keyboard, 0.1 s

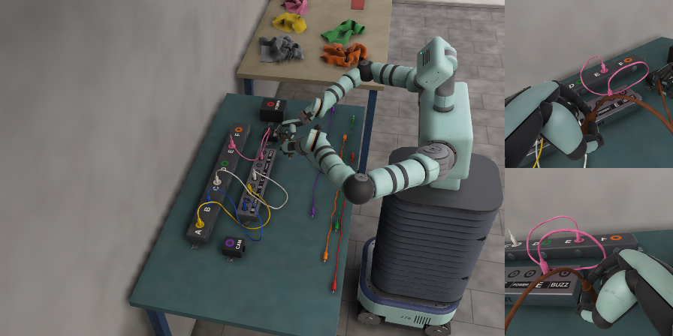R 56 1351 1573, -37 61 -70, -89 0 46, 2, tips 13 28 89, 16 48 92, 6 37 53. L 81 1255 1386, 8 89 46, 98 1 -21, 2, tips 15 -28 89, 16 -48 91, 6 -38 52. Base. Camera 2275, -4 69 72, 100 5 0

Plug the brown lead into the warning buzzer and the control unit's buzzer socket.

R> a8 f2 w1 k2 j1 x2 L> a8 r3 w18 i3 q1 l1 x2
